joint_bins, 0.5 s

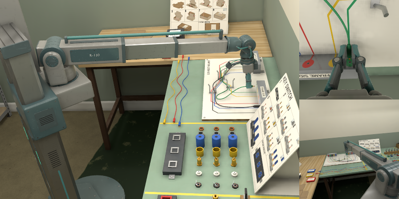R joints 25 83 222 216 -1 -80 15, 874 -380 59, 6 -4 -100, 64 77 0, 10. Torso joints 698. Base. Camera -263 -1523 1005, 38 76 -53, 85 -51 -12

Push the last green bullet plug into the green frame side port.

129 128 135 135 128 128 127 0 128 128 128 128
